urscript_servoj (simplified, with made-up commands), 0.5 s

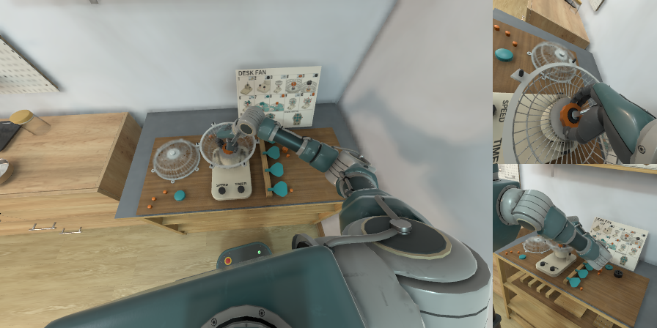R joints 40 35 -53 100 50 -62 2, 536 -37 146, 0 -1 -100, 68 73 -1, 45, tips 15 14 124, 24 74 125, 6 75 125, -10 40 58, -21 40 53. Torso joints 842. Base. Head -14 60. Camera 117 -19 726, 48 -11 -87, -23 -97 0
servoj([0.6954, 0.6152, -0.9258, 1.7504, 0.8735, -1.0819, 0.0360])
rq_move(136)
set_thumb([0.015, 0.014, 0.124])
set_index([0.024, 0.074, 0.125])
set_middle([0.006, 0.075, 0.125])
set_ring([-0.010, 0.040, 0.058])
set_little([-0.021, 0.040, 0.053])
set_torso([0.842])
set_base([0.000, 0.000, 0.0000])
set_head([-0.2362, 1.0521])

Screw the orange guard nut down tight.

servoj([0.5562, 0.3638, -0.8577, 1.8292, 0.0866, -1.6040, 1.0456])
rq_move(174)
set_thumb([0.016, 0.029, 0.122])
set_index([0.023, 0.065, 0.123])
set_middle([0.006, 0.066, 0.122])
set_ring([-0.011, 0.042, 0.056])
set_little([-0.021, 0.041, 0.052])
set_base([0.000, 0.000, -0.0002])
